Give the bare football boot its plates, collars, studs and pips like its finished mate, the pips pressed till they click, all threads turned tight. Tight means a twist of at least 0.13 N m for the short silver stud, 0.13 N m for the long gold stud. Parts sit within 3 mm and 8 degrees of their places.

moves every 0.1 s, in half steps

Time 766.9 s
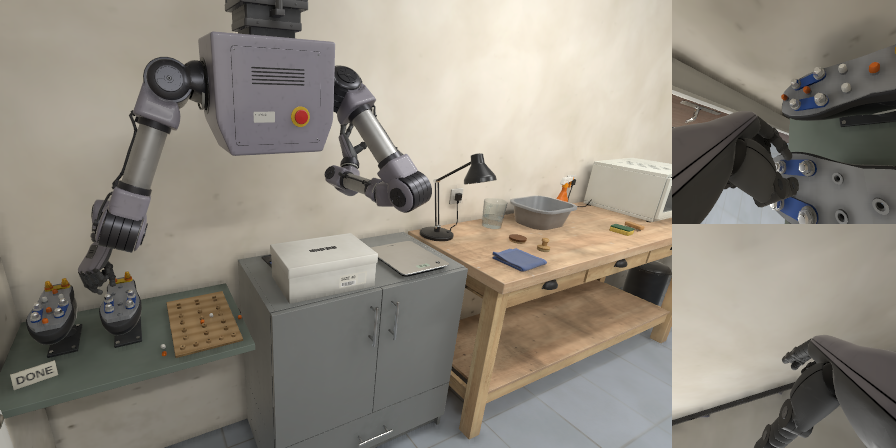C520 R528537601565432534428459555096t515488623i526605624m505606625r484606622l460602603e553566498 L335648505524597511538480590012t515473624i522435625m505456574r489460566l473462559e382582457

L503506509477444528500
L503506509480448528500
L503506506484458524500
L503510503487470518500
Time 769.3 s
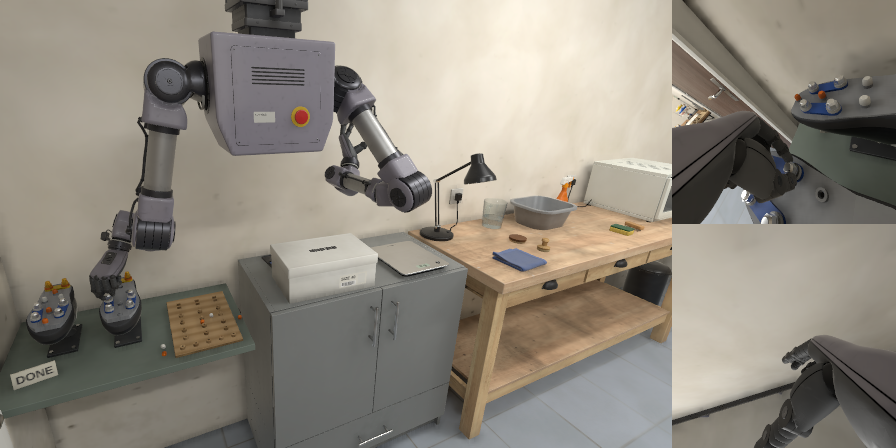C520 R529537601565432534428459555096t515488623i526605624m505606625r484606622l460602603e553566498 L335656506501600500531499595003t515466624i522441624m505456572r489460564l473462557e392588471

L499500496500596500500t501487496i499511496m500500497r500500497l500500498
L499500496499602501500i499511496m500500497r500500497l500500498
L497500497500608503500m500500497l500500498
L497500497501608501500t502487496m500500497r500500497l500500498
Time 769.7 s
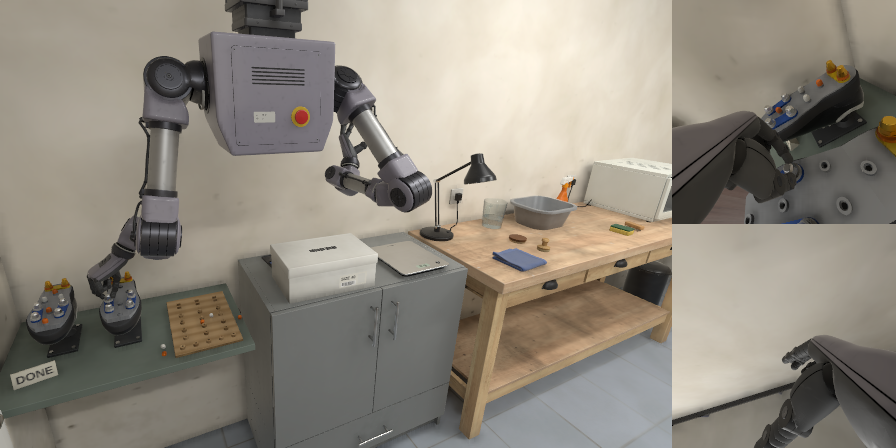C520 R529537601565432534428459555096t515488623i526605624m505606625r484606622l460602603e553566498 L334656506500600499588500548003t514467624i521442624m505456568r489460560l473462555e402586457

L497500497501606501500m500500497r500499497l500499498
L496500499501604501500
L497500500500606500500m500500497r500499498l500499498
L497500500501608499500
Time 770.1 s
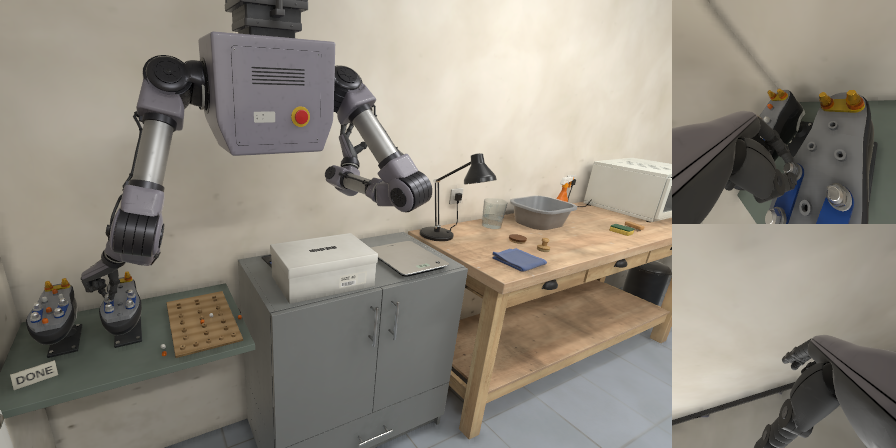C520 R529537601565432534427459555096t515488623i526605624m505606625r484606622l460602603e553566498 L334656506500600498596500472003t515467624i521442624m505456565r488459557l473461553e400577439

L497500500501604499500
L497500500503596500500m500499498r500499499l500499499
L497500500503588500500
L497500500501580499500
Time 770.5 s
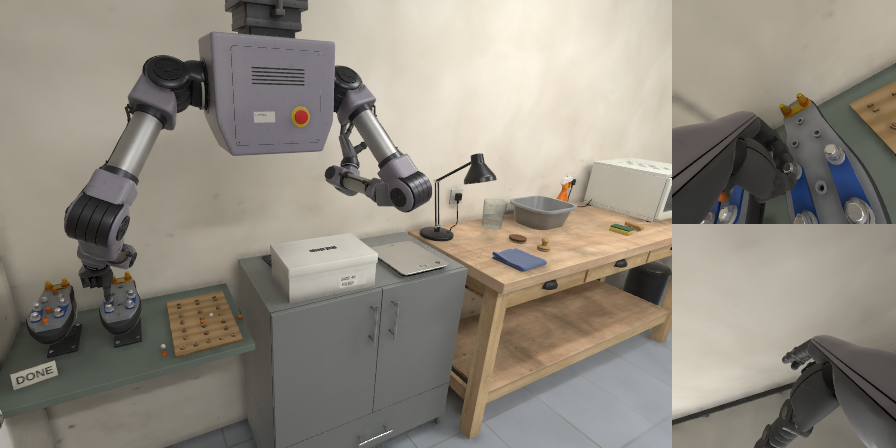C520 R529537601565432534427459555096t515488623i526605624m505606625r484606622l460602603e553566498 L333656506499600500557500418003t515466624i521442624m505455563r488458556l472460551e387567429

L497500503501576499500
L497500503500574500500
L499500501499572499500
L499500501499576499500
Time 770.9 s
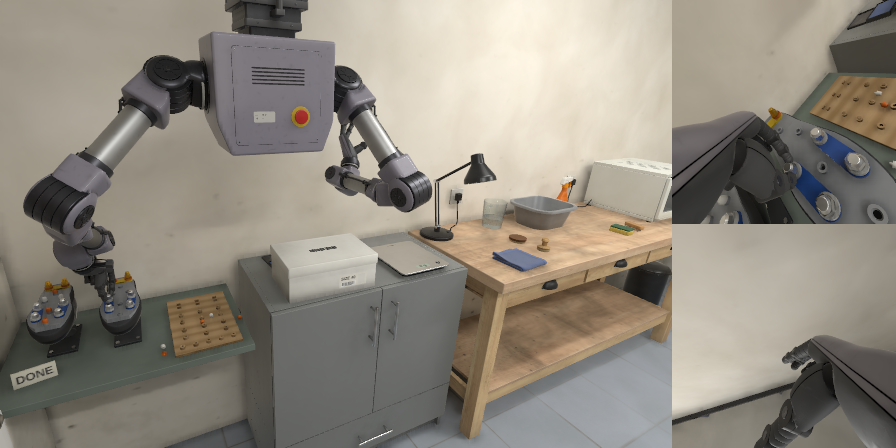C520 R529537601565432534427459555096t515488623i526605624m505606625r484606622l460602603e553566498 L333656507499600499506499400003t515466624i521441624m505455562r488458556l472460551e371559428

L499500501500578497500
L500500503500584497500
L499500504500596497500
L501498504500602497500
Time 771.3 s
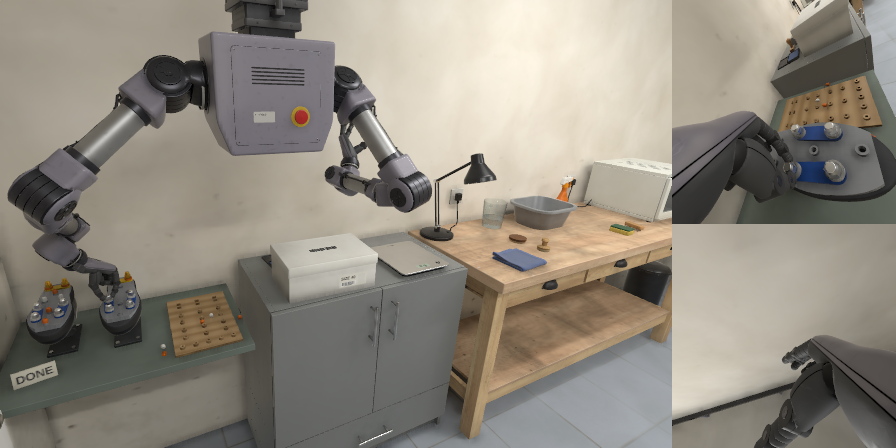C520 R529537601565432534428459555096t515488623i526605624m505606625r484606622l460602603e553566498 L333656507499600500445499417003t515466624i522441624m505455562r488458556l472460551e358557437

L501498504500606497500
L501500504499606499500
L503500503499608499500
L504500501499606499500
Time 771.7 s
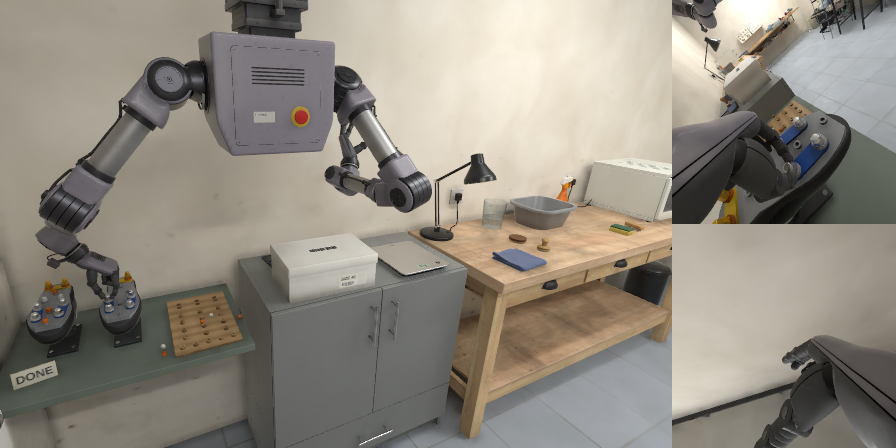C520 R528537601565432534428459555096t515488623i526605624m505606625r484606622l460602603e553566498 L334656507499600501402500480003t515466624i522441624m505455562r488458556l472460551e358569453

L504500501497606500500
L504500501497606500500
L504500501497602500500
L504500501497576500500
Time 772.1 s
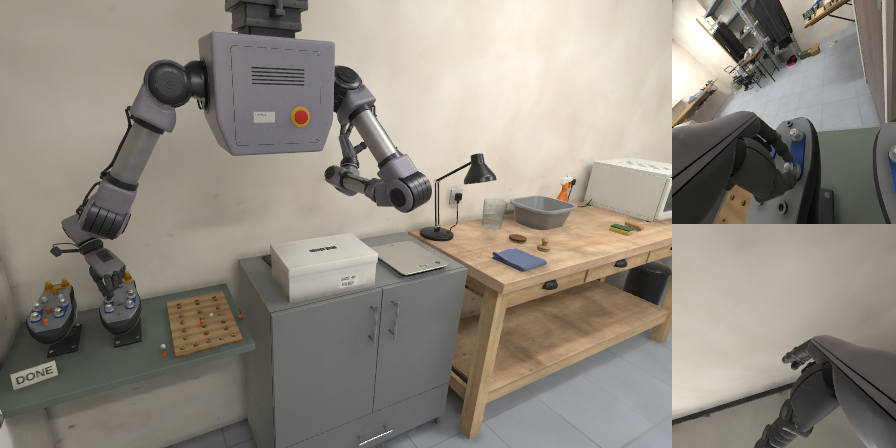C520 R528537601565432534428459555096t515488623i526605624m505606625r484606622l460602603e553566498 L334656507500600501411499545003t515466624i522441624m505455562r488458556l472460551e366579469

L501498501497534500500
hold
L501500501t500489497r500499499l500499499
Lt500494498i499506498
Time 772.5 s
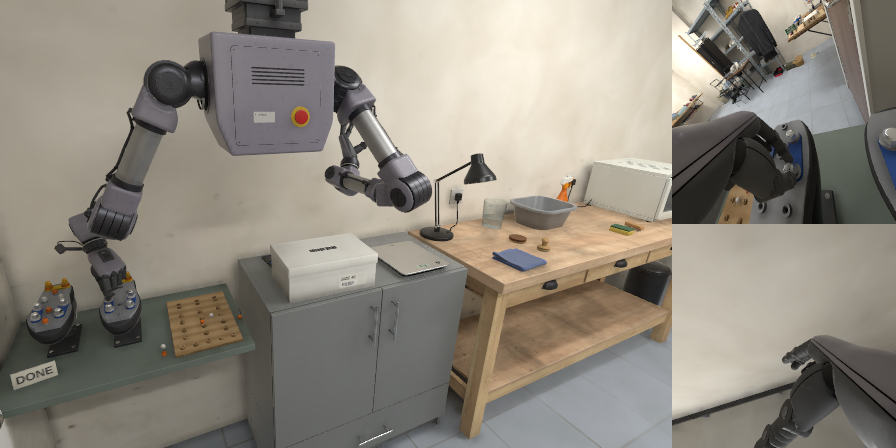C520 R529537601565432534428459555096t515488623i526605624m505606625r484606622l460602603e553566498 L334656507500600500419500558003t514466624i522441624m505455562r488457556l472460551e369581472

Lt500496499i500504499m500500501r500499500
Lt500497499i500502499r500500501l500500501
Lt500499500i500501500m500500499
L501500501500496500500t501500500i500500499m500500499r500501500l500501500
L501500501500484500500t500501500i500500499
L500500500500464500500i500499500
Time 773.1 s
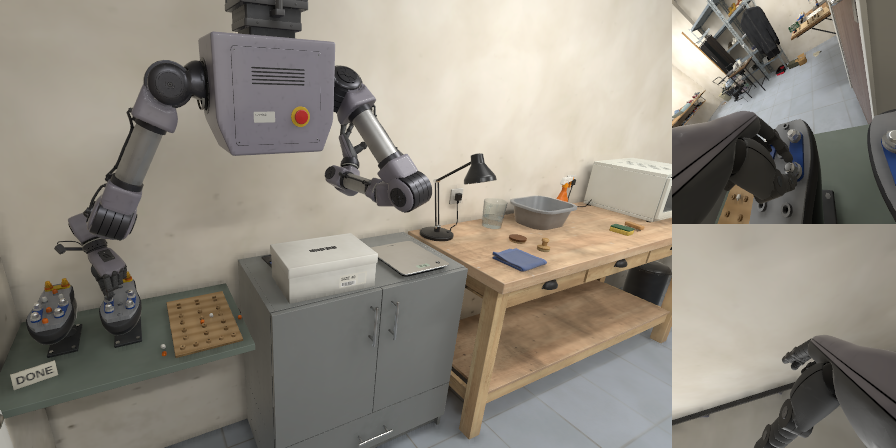C520 R529537601565432534427459555096t515488623i526605624m505606625r484606622l460602603e553566498 L335656507500600500416500554006t515468624i522440624m505455562r488458556l472460551e368581471

L497500500500432500500t500501500
L496500499500404500500t500502500i500498501
L496500499501392499500i500498500l500499500
L497500500501392499500
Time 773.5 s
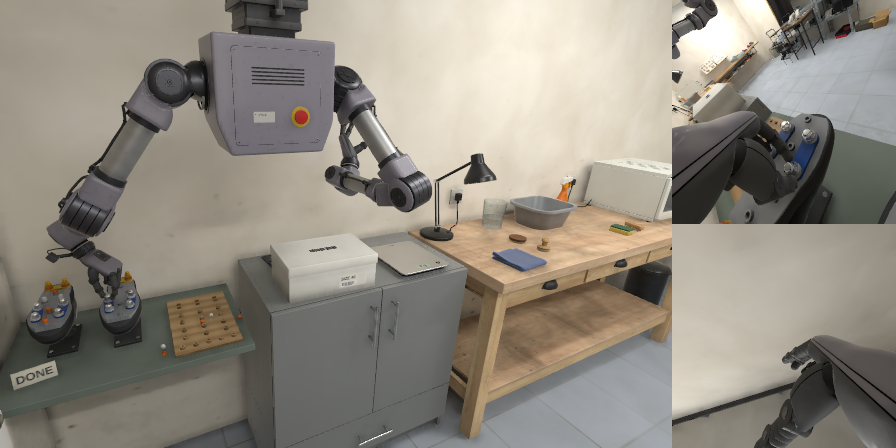C520 R529537601565432534427459555096t515488623i526605624m505606625r484606622l460602603e553566498 L334656507499600499400499495009t514470624i522437625m505455562r488458556l472460551e360573459

L497498500503392500500t500502500m500501504r500501503l500501503
L496498499503390500500m500501506r500501505l501502505
L497500497503388500500t501501500i500499501m500500507r500501506l501502506
L499500499503394500500t501501500m500500506r500501506l500501505
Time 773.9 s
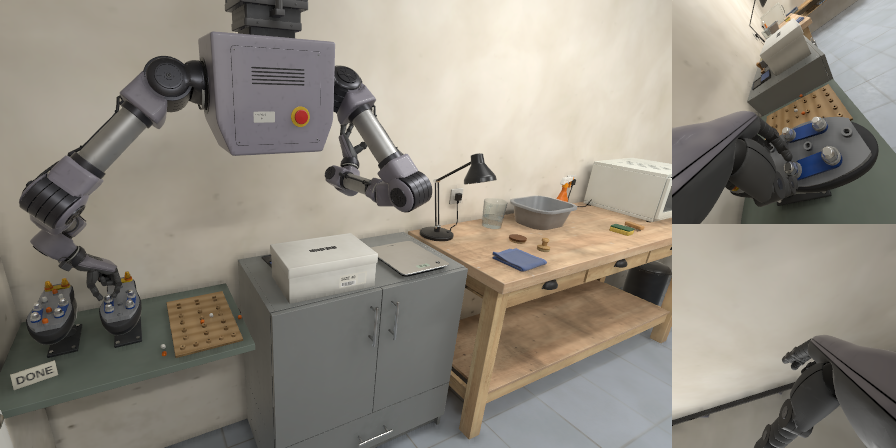C520 R529537601565432534427459555096t515488623i526605624m505606625r484606622l460602603e553566498 L333656507500600499427499432010t514472624i522437625m505456567r488459560l473461555e357561441

L497500497501402501500m500500505r500501505
L497500497501410501500i500499500m500500504l500500502
L500500497503416500500
L501500499504422501500
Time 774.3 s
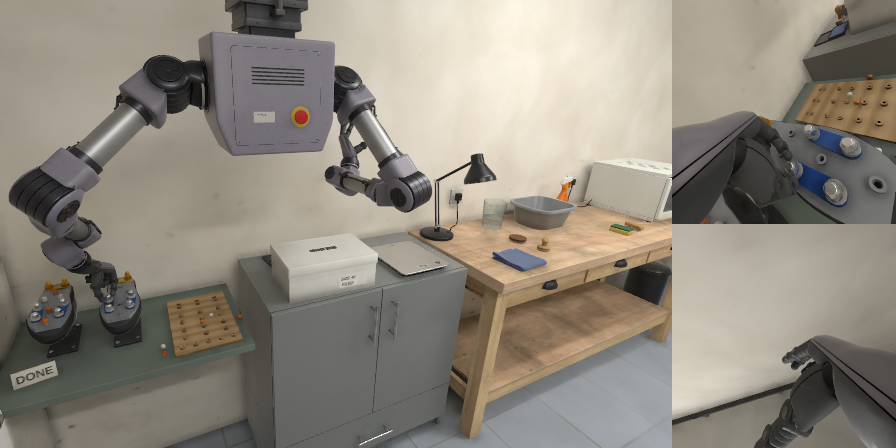C520 R529537601565432534427459555096t515488623i526605624m505606625r484606622l460602603e553566498 L333656507501600499496499400012t515472624i522435626m505456574r489460566l473462559e365557430

L501500499503428503500
L503500500500428503500
L501500499500426503500
L501500499500426503500
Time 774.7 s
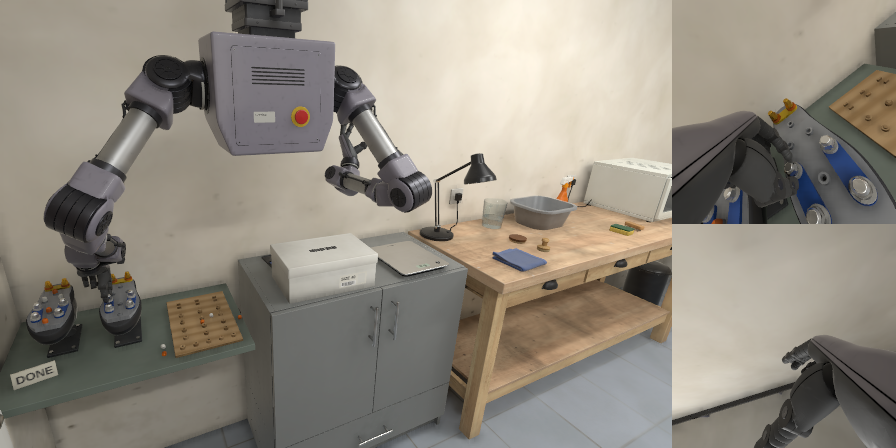C520 R529537601565432534428459555096t515488623i526605624m505606625r484606622l460602603e553566498 L333656506501600499548499412012t515472624i522435626m505456574r489460566l473462559e381564428

L501500499500416503500
L503500500500404503500
L503500500500394503500
L501500499500394503500
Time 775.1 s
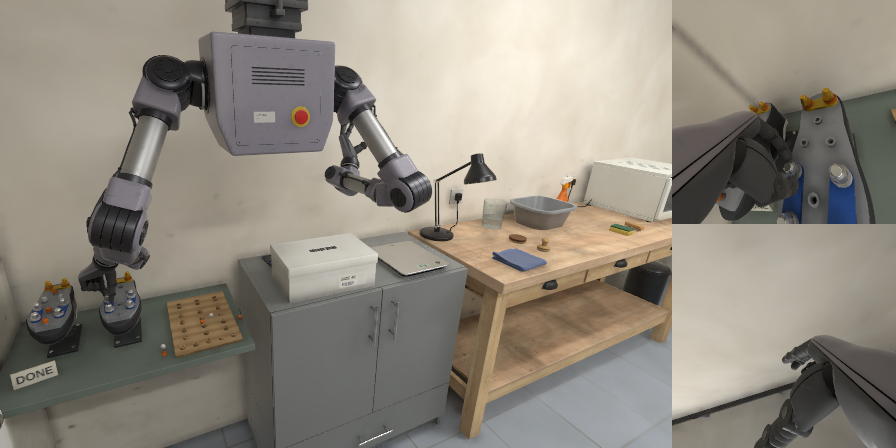C520 R529537601565432534428459555096t515488623i526605624m505606625r484606622l460602603e553566498 L334656506501600500592499461012t515472624i522435626m505456574r489460566l473462559e396573434

L501500499499390501500
L503500500499390501500
L501500501499392501500
L503500500497394500500
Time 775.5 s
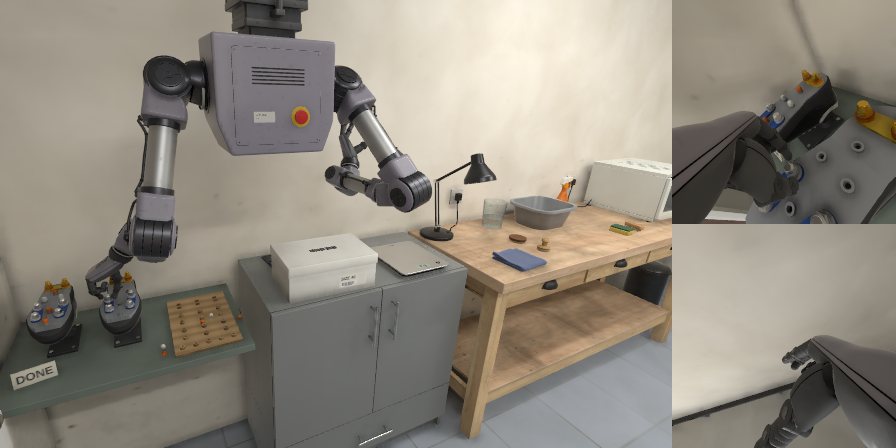C520 R529537601565432534428459555096t515488623i526605624m505606625r484606622l460602603e553566498 L334656506500600501592499540012t515472624i522435626m505456574r489460566l473462559e403584452

L504498501497392500500
L503498503497392500500
L503500503499392499500
L501498501499394499500
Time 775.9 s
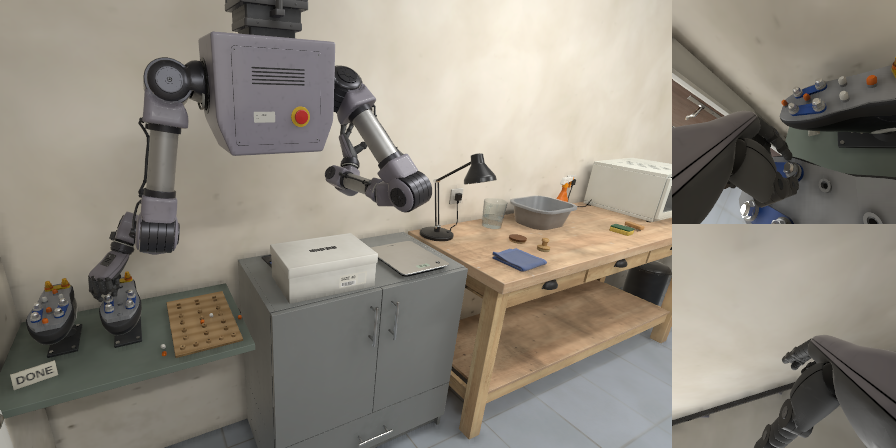C520 R529537601565432534427459555096t515488623i526605624m505606625r484606622l460602603e553566498 L335656506500600502536499593012t515472624i522435626m505456574r489460566l473462559e395588469

L501498501496424499500
L499498501496466499500
L500500500499492499500
hold
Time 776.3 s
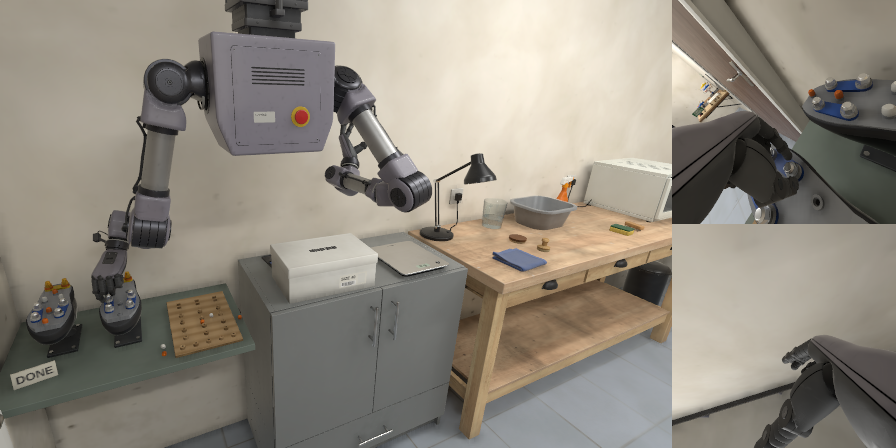C520 R529537601565432534427459555096t515488623i526605624m505606625r484606622l460602603e553566498 L335656506500600500502500600012t515472624i522435626m505456574r489460566l473462559e389588474

L500498500
hold
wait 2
Lt500498500i500503500
L501502499t500495500i500505500
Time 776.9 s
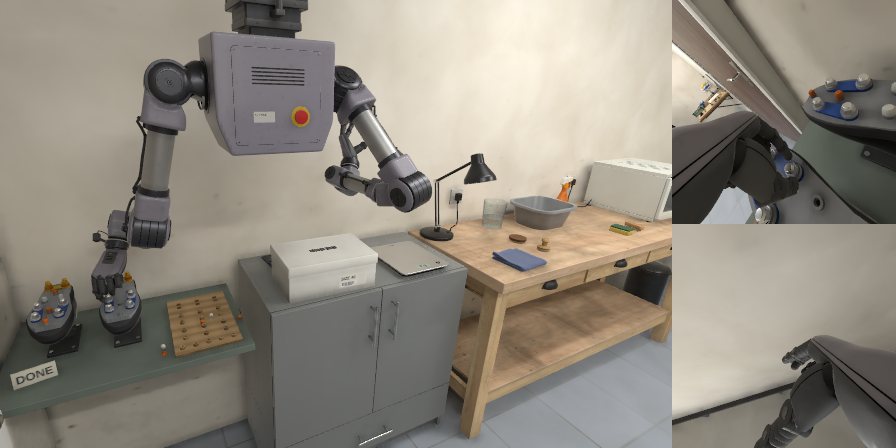C520 R529537601565432534428459555096t515488623i526605624m505606625r484606622l460602603e553566498 L335656506500600500502500600011t515472624i522435626m505456574r489460566l473462559e389588474

Li500505500
Lt500496500i500505500
L500500500500502500500t500501500i500505500
L500500500500508500500t500498499i500503499
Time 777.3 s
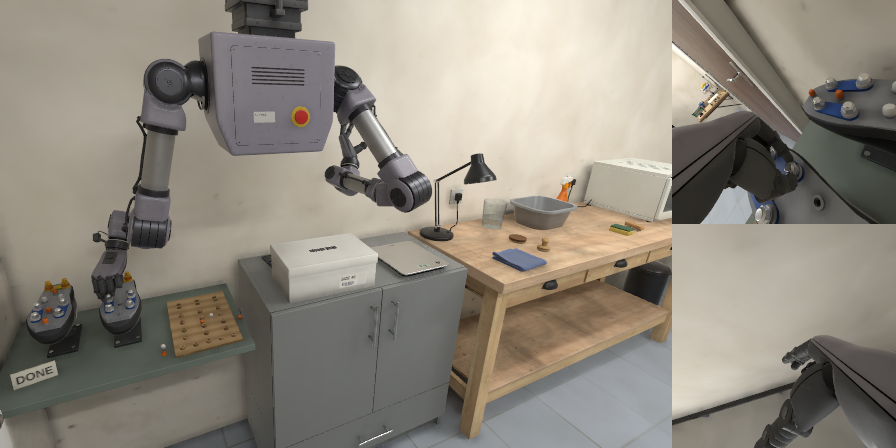C520 R529537601565432534428459555096t515488623i526605624m505606625r484606622l460602603e553566498 L335656506500600500502500600006t515469624i522440626m505456574r489460566l473462559e389588474

L500500500500530500500t501492498i500507497m500500499r500500499l500500499
L500500500500556500500t501486496i499512495m500500497r500500497l500500497
L499500499500580500500t501486496i499513495
L497500497500596500500t501487496i499514495m500500497r500500497l500500498
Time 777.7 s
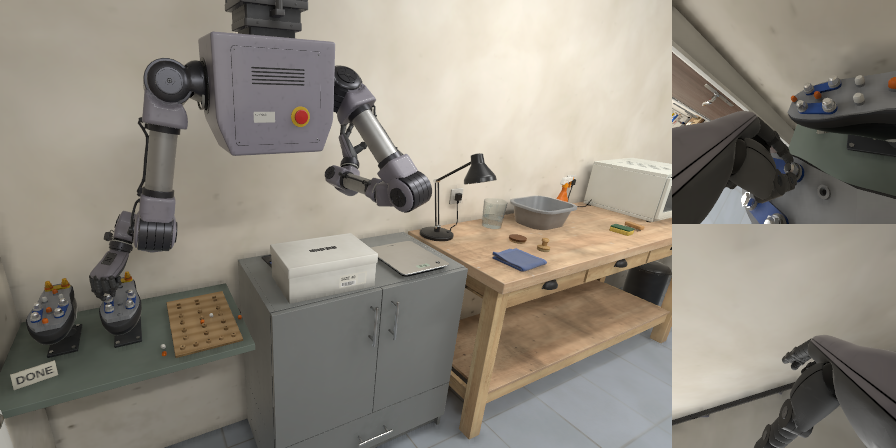C520 R529537601565432534428459555096t515488623i526605624m505606625r484606622l460602603e553566498 L335656506500600500538500592003t514467624i521442625m505456571r489460563l473462557e395588469

L499500499500606500500t502487496m500500497r500500497l500500498
L499500499500606500500m500500497l500500498
L499500499501606501500m500500497r500500497l500500498
L499500499501606501500
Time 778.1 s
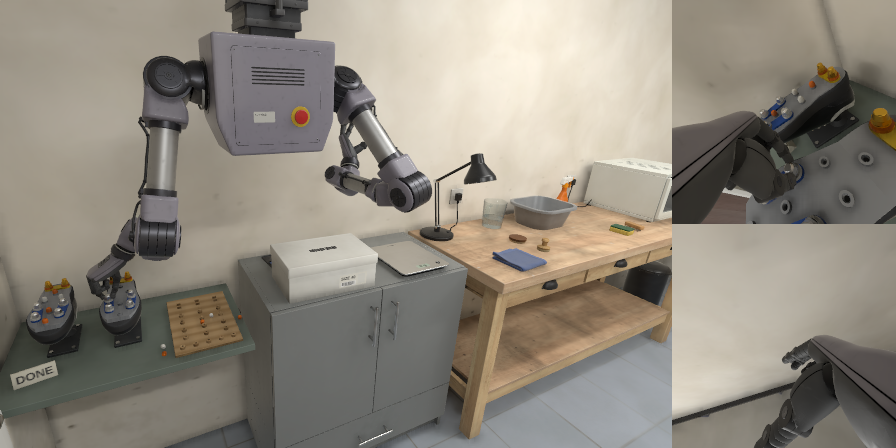C520 R529537601565432534428459555096t515488623i526605624m505606625r484606622l460602603e553566498 L334656506500600499592500539003t514467624i521442625m505456568r489460560l473462554e403584452

L497500500503606500500m500500497r500499497l500499498
L497500500501608499500
L499500501501604499500t503487496m500500497l500499498
L499500501501602499500m500499498r500499499
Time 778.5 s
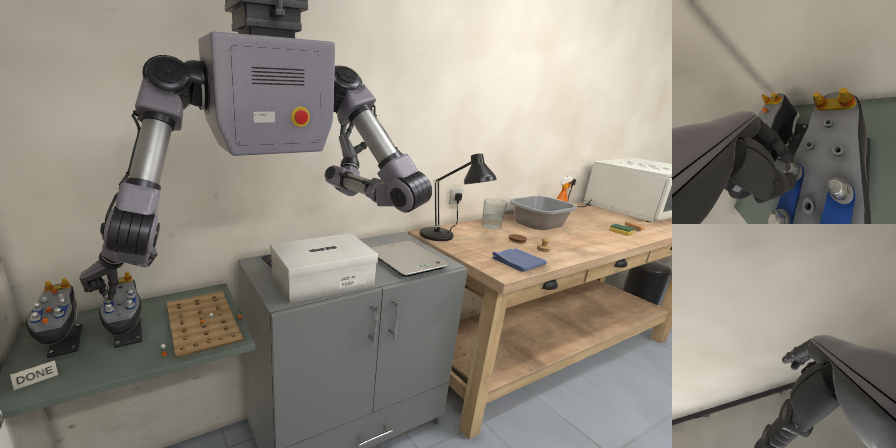C520 R529537601565432534427459555096t515488623i526605624m505606625r484606622l460602603e553566498 L334656506500600499593499464003t514467624i521442625m505456565r488459557l473461552e397574435

L499500501503596500500
L499500501503586500500
L499500501501580499500m500500499r500499499l500499499
L499500501500576497500
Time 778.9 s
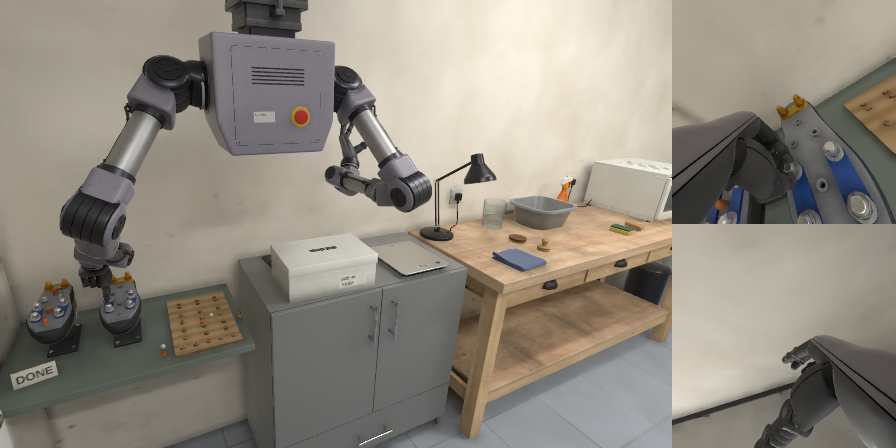C520 R529537601565432534427459555096t515488623i526605624m505606625r484606622l460602603e553566498 L333656507499600500551500414003t515467624i521442625m505455563r488458556l472461551e383565428

L499500501499574499500
L499500501500574500500
L501502501500576500500
L501502501499576499500
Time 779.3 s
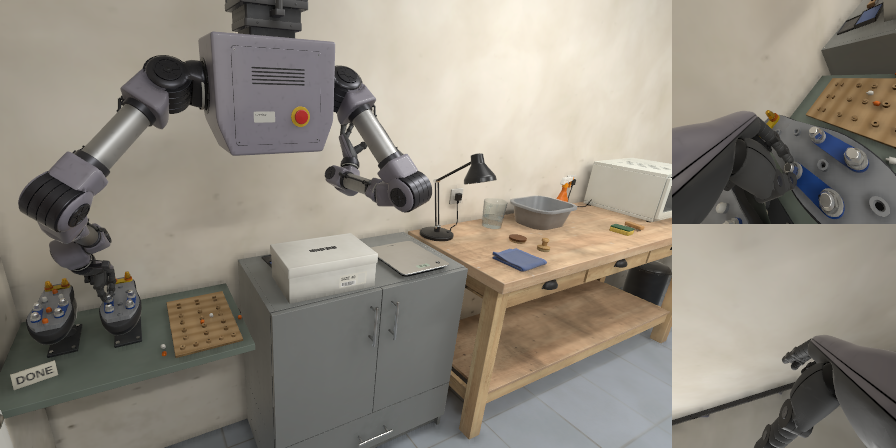C520 R529537601565432534428459555096t515488623i526605624m505606625r484606622l460602603e553566498 L333656507499600500500500400003t515467624i521442625m505455562r488457555l472460551e367557430

L501500501497584497500
L501500501499596499500
L501500501500606497500
L501500501500610497500
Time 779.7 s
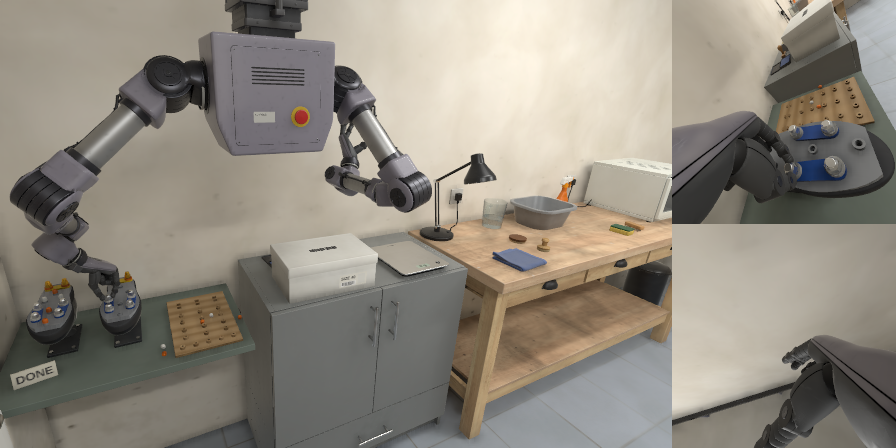C520 R529537601565432534428459555096t515488623i526605624m505606625r484606622l460602603e553566498 L334656507499600501437500422003t515467624i521442625m505455562r488457555l472460551e357560440

L501500501499606499500
L503500500497606500500
L503500500497608500500
L503500500496608501500
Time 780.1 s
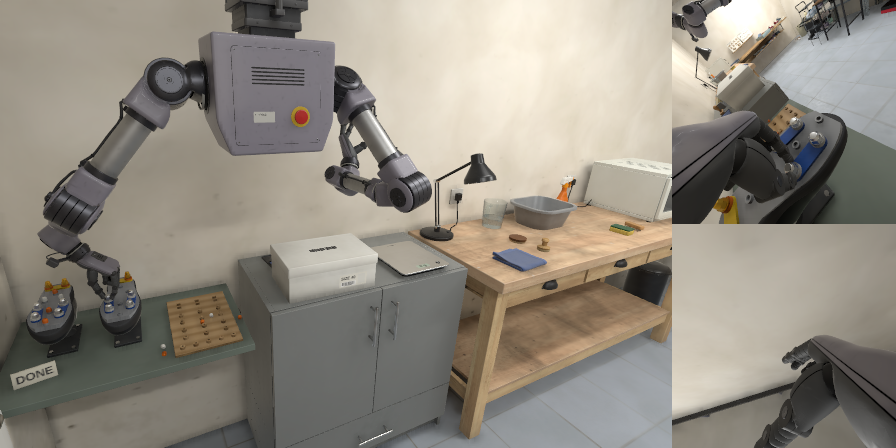C520 R529537601565432534428459555096t515488623i526605624m505606625r484606622l460602603e553566497 L334656507499600502402500479003t515467624i521442625m505455562r488457555l472460551e360571457

L501500499496606501500
L501500499496606501500
L501500501494576500500
L501500501496532501500
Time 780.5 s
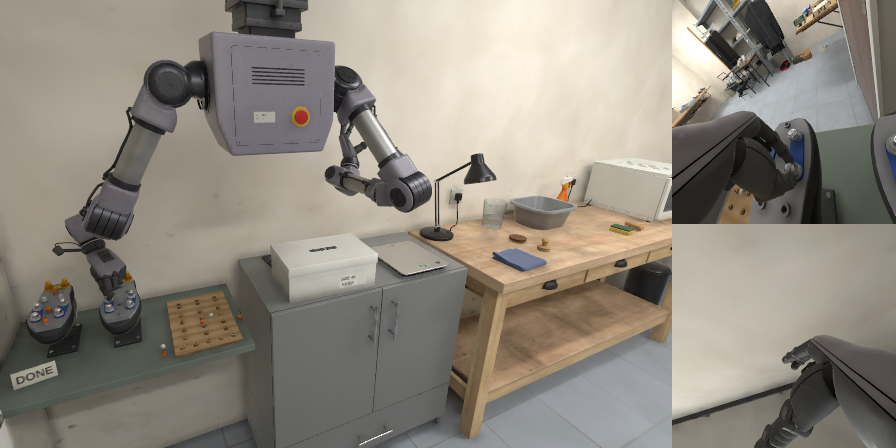C520 R529537601565432534428459555096t515488623i526605624m505606625r484606622l460602603e553566498 L335656507501600501416500555003t515467624i521442625m505455562r488457555l472460551e368581471

hold
hold
Lt502488496i499512495
L499500501500498500500t501495499i500505498
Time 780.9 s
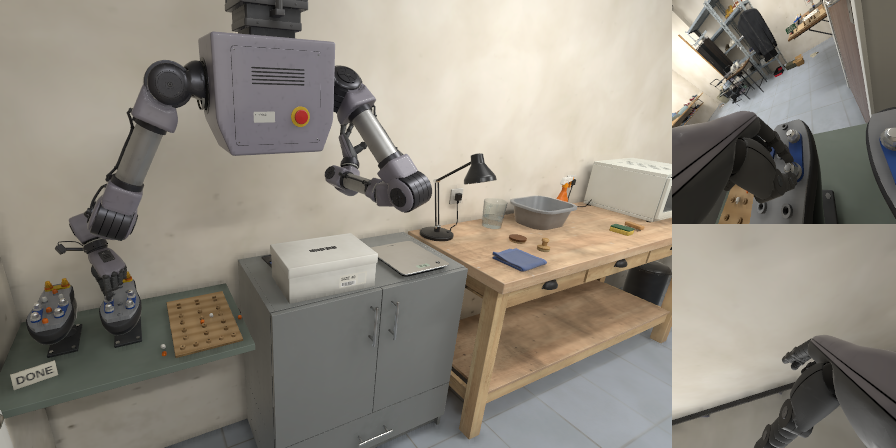C520 R529537601565432534428459555096t515488623i526605624m505606625r484606622l460602603e553566498 L335656507500600501418500558003t515467624i521442625m505455562r488457555l472460551e369581471

L499500501500486500500t500501500i500499500
L499500501500470500500
L499500501500438500500t500501500
L497500500500408500500t500501500i500500499
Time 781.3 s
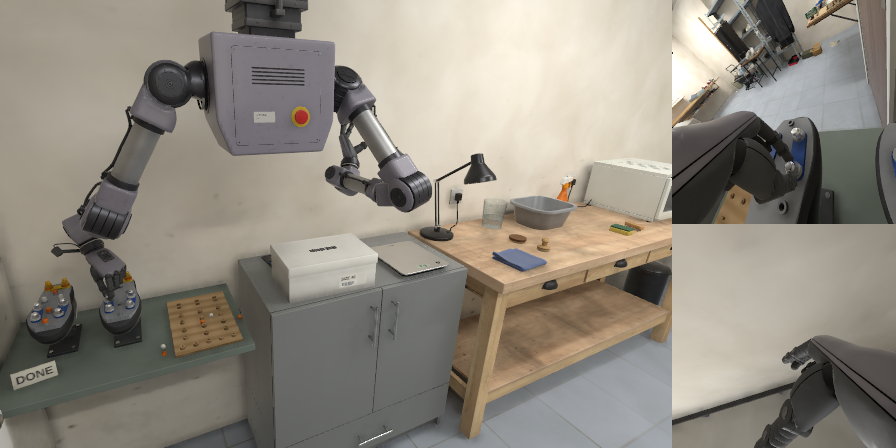C520 R529537601565432534427459555096t515488623i526605624m505606625r484606622l460602603e553566498 L335656508500600501410500544006t515468624i522440626m505455562r488457555l472460551e365579468

L496500499500394500500t500502500i500499500
L497500500501392499500t500504500i500497500
L496498501501392499500i500497500
L496498499501390499500t500501500i500497500m500501503r500501503l500501502
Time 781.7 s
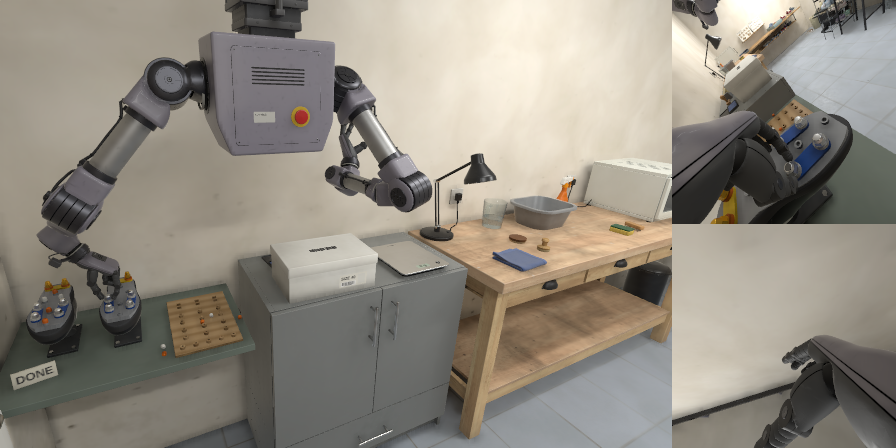C520 R529537601565432534427459555096t515488623i526605624m505606625r484606622l460602603e553566498 L334656508499600499408499460011t514472624i522437626m505455562r488457555l472460551e358568451

L497500497503390500500m500501506r500502506l500501504
L499500496503392500500m500500507r500502508l500501505
L500500497503402500500m500500506l500501505
L500500497501406501500m500500506r500500504l500501504
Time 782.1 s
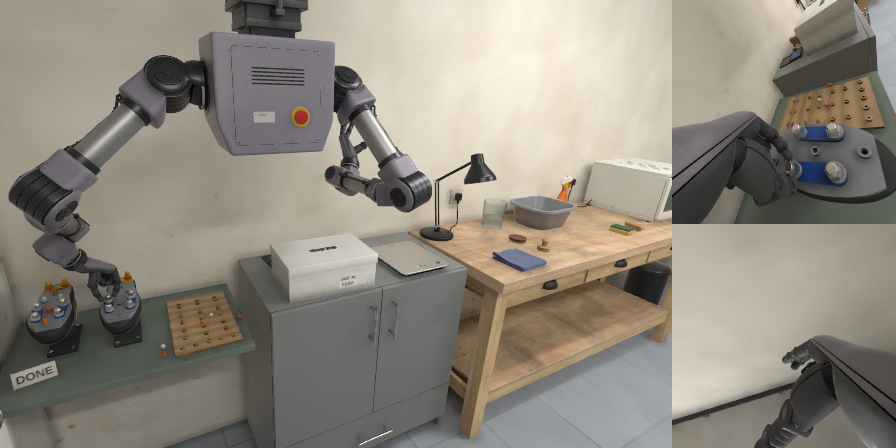C520 R529537601565432534427459555096t515488623i526605624m505606625r484606622l460602603e553566498 L333656507500600499463499407011t515472624i522435626m505456570r489460563l473461556e359557435

L500500497501416501500l500501503
L500500500501422501500r500500502l500501502
L500500500501426501500
L501500499503426503500
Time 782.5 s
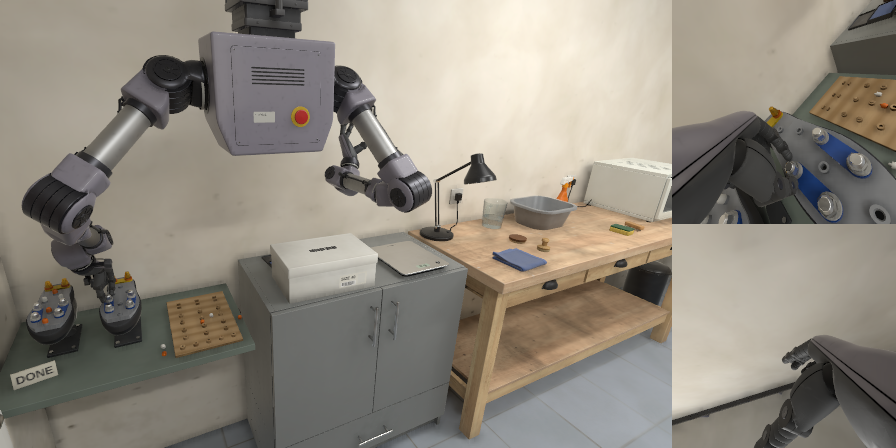C520 R529537601565432534428459555096t515488623i526605624m505606625r484606622l460602603e553566498 L333656507501600499521499402011t515472624i522435626m505456574r489460566l473463559e372560429

L503500497501428504500
L504500499500426503500
L503500500500418503500
L500500500500406503500
